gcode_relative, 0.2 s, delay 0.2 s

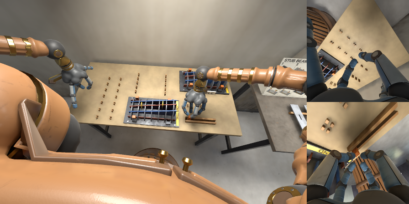R 486 -129 95, -44 -9 -89, -87 -19 45, 29, tips 0 -24 179, 25 0 178, 0 25 179, -25 0 179. L 408 570 216, 0 0 -100, -21 98 0, 13, tips 0 17 179, 146 0 158, 0 -16 178, -146 0 157. Base. Head 17 62. Camera 98 22 868, 45 14 -88, 29 -96 0

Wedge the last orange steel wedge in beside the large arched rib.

T1 G91 G1 X-1.2 Y-0.3 Z-12.8 A0.0 B0.0 C0.0 S28.5
T2 G91 G1 X0.0 Y0.0 Z0.0 A0.0 B0.0 C0.0 S13.3
